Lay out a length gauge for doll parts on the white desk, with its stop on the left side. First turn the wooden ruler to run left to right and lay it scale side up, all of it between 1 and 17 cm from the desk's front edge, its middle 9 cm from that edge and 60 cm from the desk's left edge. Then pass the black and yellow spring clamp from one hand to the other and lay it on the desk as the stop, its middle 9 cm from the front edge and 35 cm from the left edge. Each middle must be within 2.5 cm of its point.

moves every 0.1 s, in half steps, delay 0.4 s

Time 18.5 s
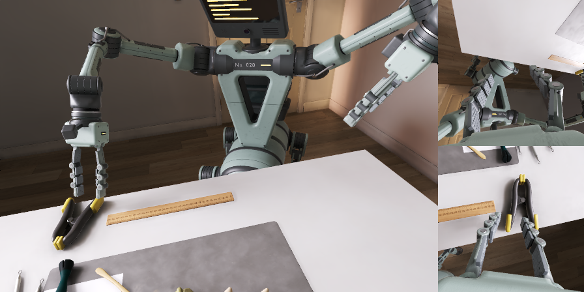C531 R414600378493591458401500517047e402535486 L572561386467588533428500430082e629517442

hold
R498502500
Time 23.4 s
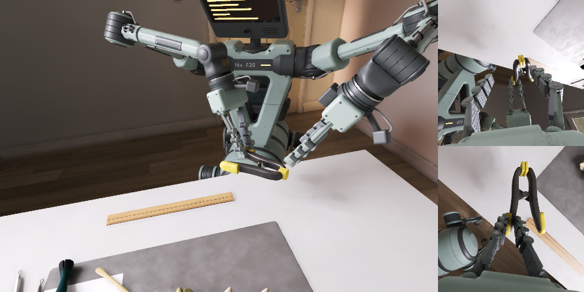C531 R512589398529591470429500430015e425523465 L537579378452582530447500415082e619527428

R500498500498500500500
L500500500
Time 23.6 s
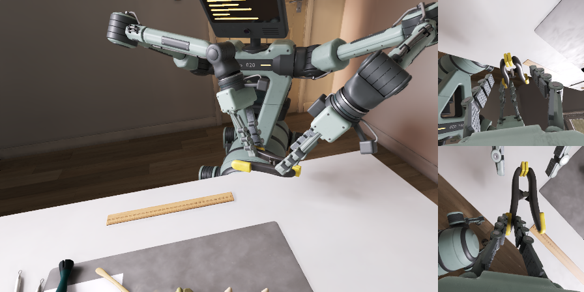C531 R517589399530591472432500427015e428524463 L534585380451582529449500414082e618528427

hold
L500500500500500500460
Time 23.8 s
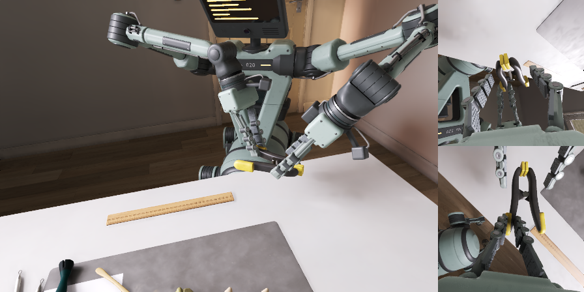C531 R518589399531591472432500427015e428524463 L532588381451582529449500414082e618529426

hold
hold
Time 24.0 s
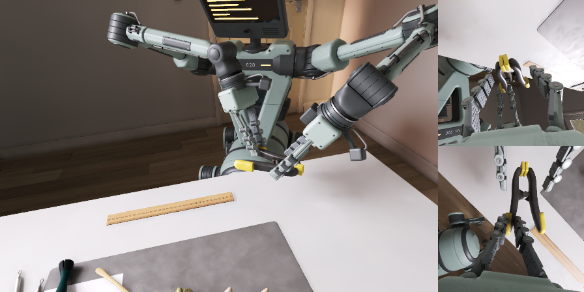C531 R518588399531591471432500427015e428524463 L531589381451582529449500414082e619529426

hold
R500500500
hold
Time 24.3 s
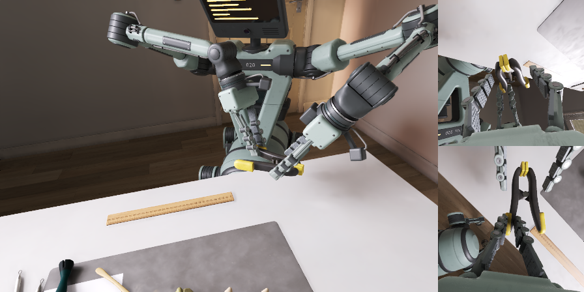C531 R518588399531591471432500427015e428524463 L531589381451582529449500414082e619529426

hold
hold
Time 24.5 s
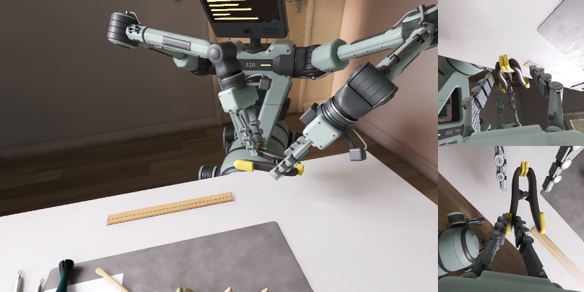C531 R518588399531591471432500427015e428524463 L531589381451582529449499414079e619529426

R502500502500498500529
hold
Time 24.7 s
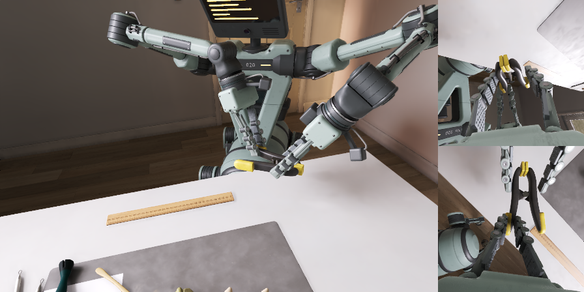C531 R518589399531591471432500427015e428524463 L532589382451582529449500414057e619529426

hold
hold
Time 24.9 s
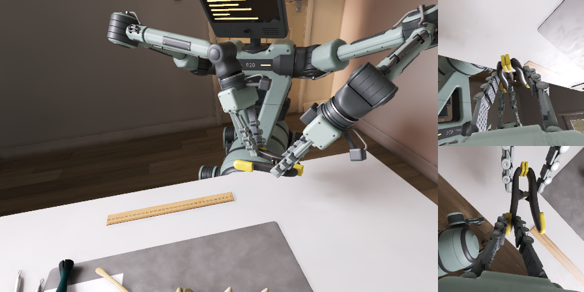C531 R518589399530591471431500427015e428523463 L532589382451582529449500414055e619529426

hold
hold
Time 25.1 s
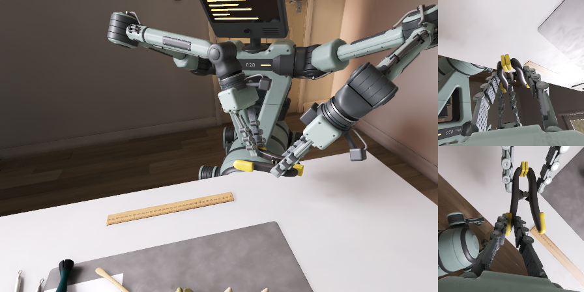C531 R518589399530591471431500427015e428523463 L532589382451582529449500414055e619529426

R498496500
R496482502 L500498500
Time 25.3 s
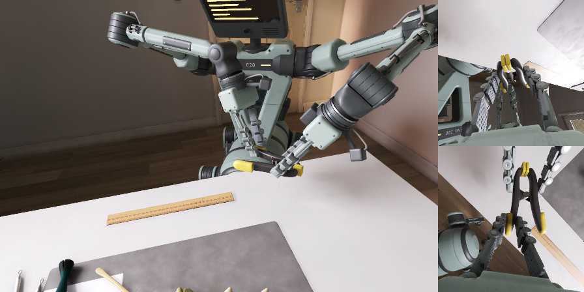C531 R518589399531591471432500427027e428523463 L531589381451582529449500414055e619529426

R492462506
R478440507
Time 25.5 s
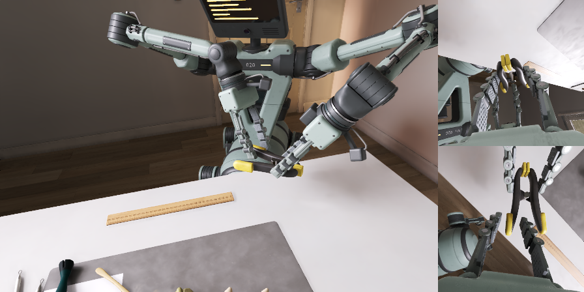C531 R518589399531591471432500427044e428524463 L531589381451582529449500414055e618529426

R462426506e478480533
R440430504 L500504504500494500500
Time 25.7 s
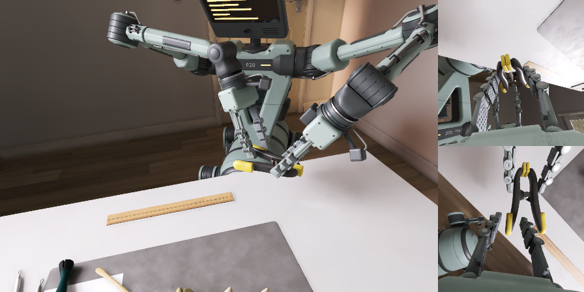C531 R518588400531591471432500427044e428524463 L531589381451582529449500414055e618529426

R426442498e449534523 L501508510500488500500
R428458496e448582495 L499510512500484500500
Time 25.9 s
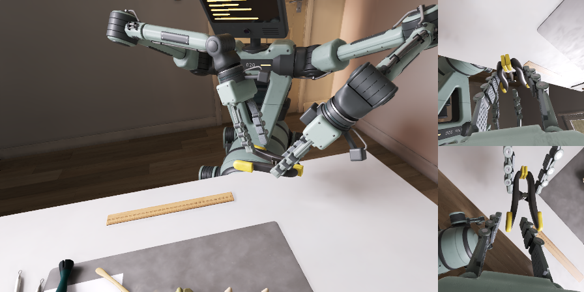C531 R516583400531591471432500427044e427522464 L531589381451582529449500414055e618529426

R436472494e460610474 L501510512500480500500
R446478493e480624461 L501512512500478500500
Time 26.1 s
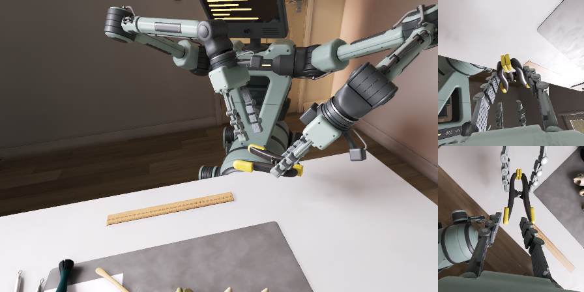C531 R511574401531591471432499427044e425520468 L531589381450582529449500414055e618529426

R458482495e501620454 L501516514500474500500
R468488496e525620446 L501520516502472500500
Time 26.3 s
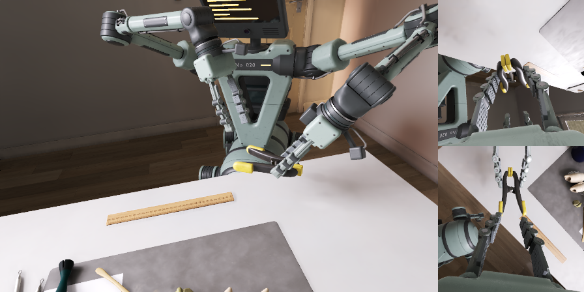C531 R503568401531590471432500426044e419523471 L531590383449582526454499411055e620529428

R480496497e524588463 L503520514502470502500
Re515536483 L501522514500468500500
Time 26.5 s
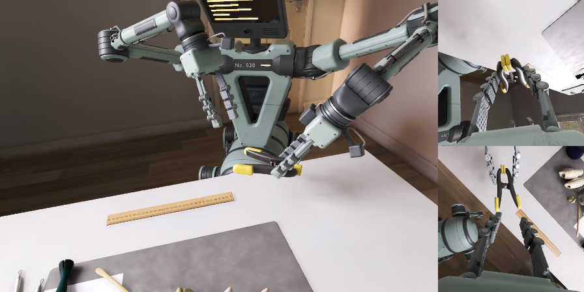C531 R496565400531591471432500426044e415535469 L531591384447582521462499408055e623529430

R500502500 L501526512500468500500
L501526510500468500500
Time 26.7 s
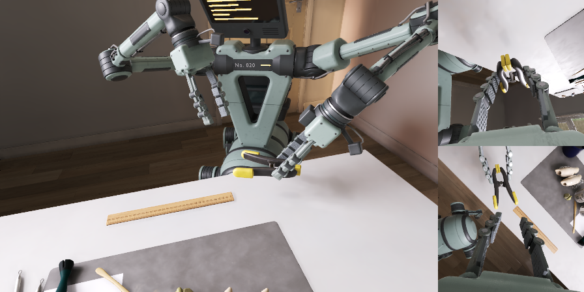C531 R492563400531591471432500426044e414548464 L531593386445582516472499404055e626528432

L500526506500466500500
R500500500 L500528506500468500500
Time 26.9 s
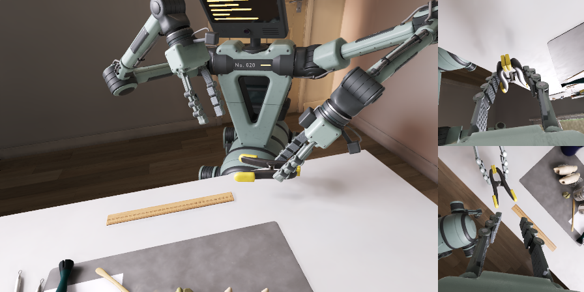C531 R490563400531591471432500427044e417558460 L531596387443582509483500401055e629528434

L500528504500472500500
L502526502500478500500
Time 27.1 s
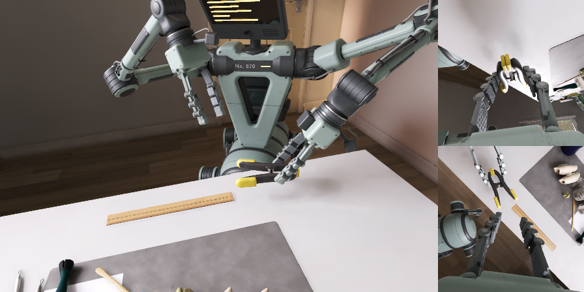C531 R490563400531591471432500427044e417559459 L531599388443582502496500400055e631527437

L502524500500488500500
L500524500
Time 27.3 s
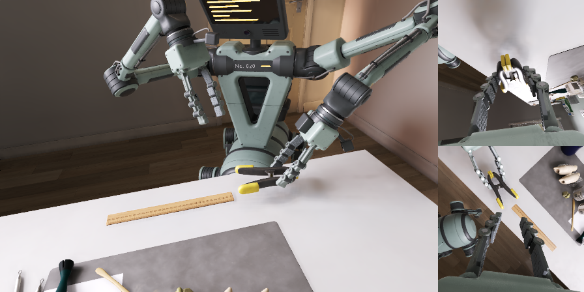C531 R490563400531591471432500427044e417559459 L531602389443582494509499400055e632525439

L500516500
hold
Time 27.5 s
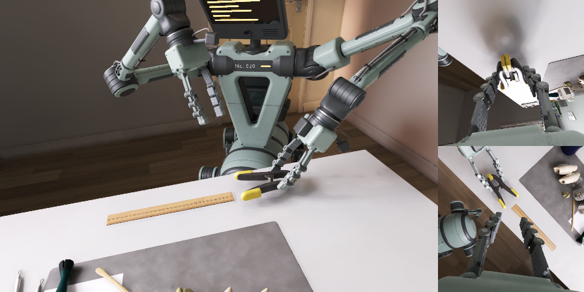C531 R490563400531591471432500427044e417559459 L532605390444582489519500402055e631522440

hold
L500500500
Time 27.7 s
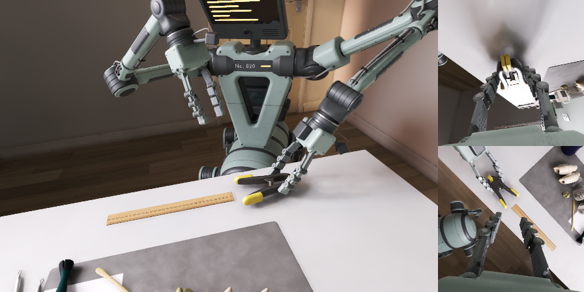C531 R490563400531591471432500427044e417559459 L532608389444582487522500403055e630521441

L500500500500500500519
hold
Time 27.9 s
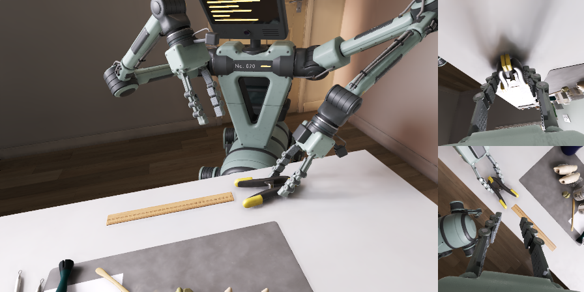C531 R490563400531591471432500427044e417559459 L532609390444582487522500403055e630522440

hold
hold
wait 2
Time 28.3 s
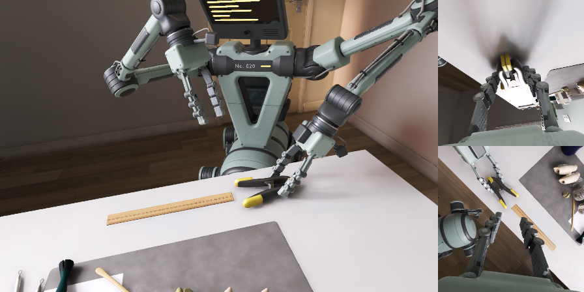C531 R490563400531591471432500427044e417559459 L532609390444582487522500403055e630522440

hold
hold
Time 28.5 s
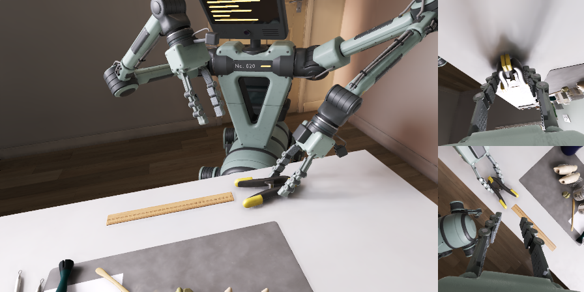C531 R490563400531591471432500427044e417559459 L532609390444582487522500403056e630522440

L500498500
L504486502
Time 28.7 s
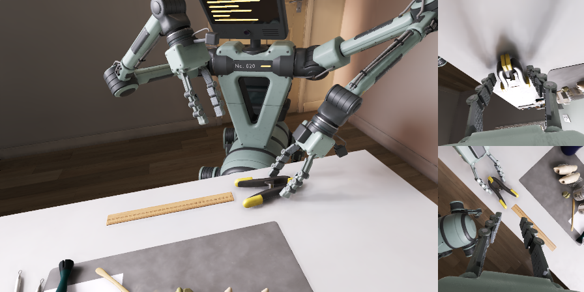C531 R490563400531591471432500427044e417559459 L532609390444582487522500403071e630522440

L510470501
L516450503
L520432505
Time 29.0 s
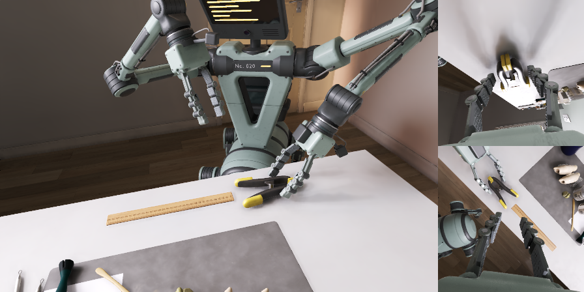C531 R490563400531591471432500427044e417559459 L532609390444582487522500403074e630522440

L522426507
L522428505
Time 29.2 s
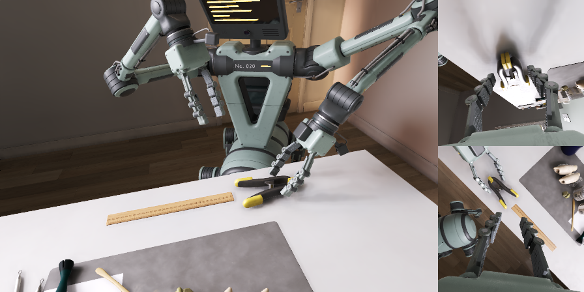C531 R490563400531591471432500427044e417559459 L532607390444582487522500403074e630521440

L516444503
L510462503
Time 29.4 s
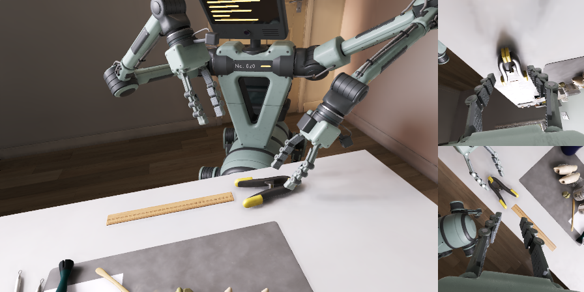C531 R490563400531591471432500427044e417559459 L534601390444582487522500403074e633521443

L504482502
hold
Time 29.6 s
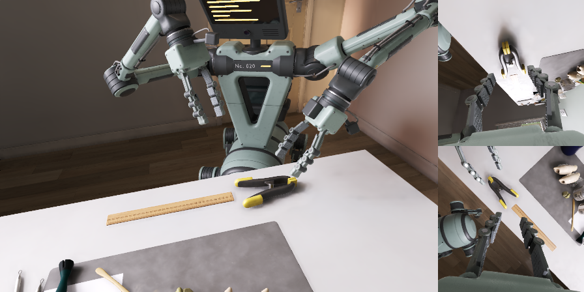C531 R490563400531591471432500427044e417559459 L537592391444582487522499403074e636520448

hold
hold
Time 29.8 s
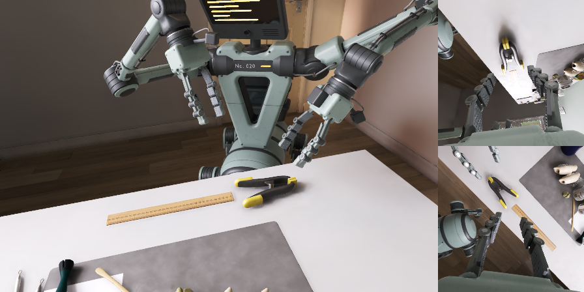C531 R490563400531591471432500427044e417559459 L539587391444582487522500403074e638519451

hold
hold
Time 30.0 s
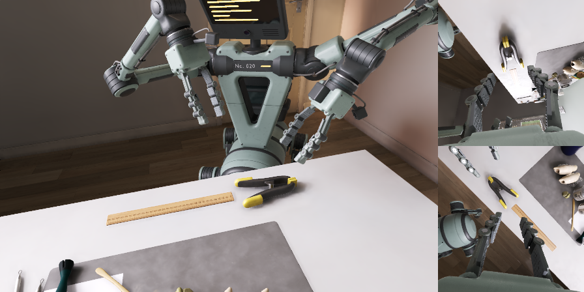C531 R490563400531591471432500427044e417559459 L539585391444582487522499403074e638519452

hold
hold
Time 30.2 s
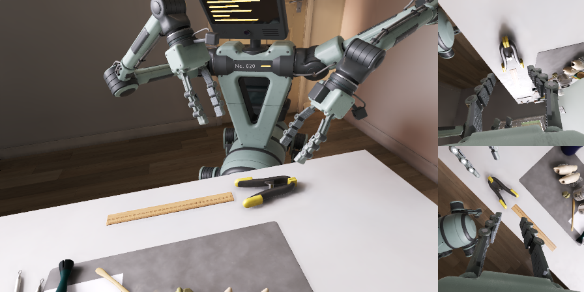C531 R490563400531591471432500427044e417559459 L539585391444582487522500403074e638519452

hold
hold
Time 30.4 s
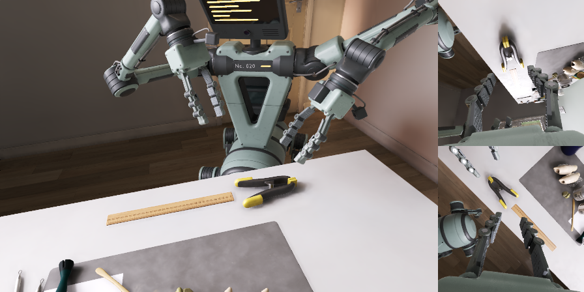C531 R490563400531591471432500427044e417559459 L539585391444582487522500403074e638519452

hold
hold
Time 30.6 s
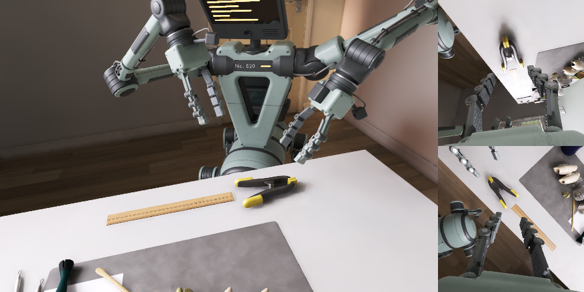C531 R490563400531591471432500427044e417559459 L539585391444582487522500403074e638519452

hold
hold
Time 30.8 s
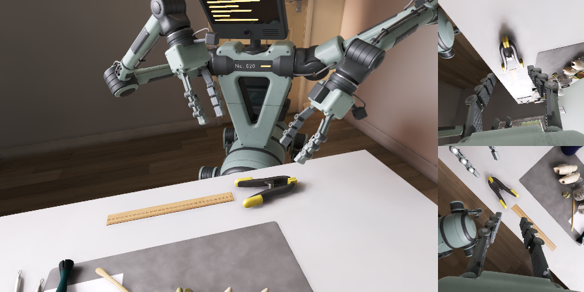C531 R490563400531591471432500427044e417559459 L539585391444582487522500403074e638519452

done
